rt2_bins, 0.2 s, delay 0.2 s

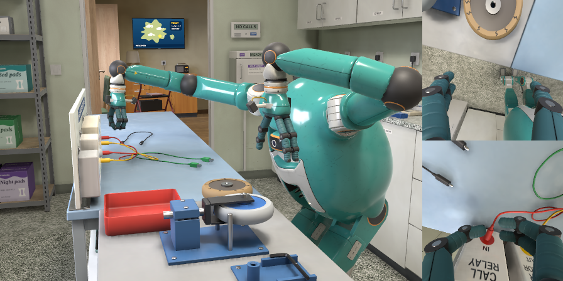R 589 -509 949, 10 1 -99, -19 98 -1, 19, tips 0 -19 129, 12 17 131, -12 18 130. L 361 278 1004, 0 0 -100, 0 -100 0, 126, tips 0 75 145, 12 -74 147, -12 -74 147. Base. Camera 979 1224 1260, -41 -89 -20, -91 42 -1

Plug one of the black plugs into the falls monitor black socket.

0 119 104 122 127 128 181 217 128 128 128 128 128 128 128 128 128 128 128 128 128 128 128 0 128 128 128 128 128 128 128 128 128 128 128 128
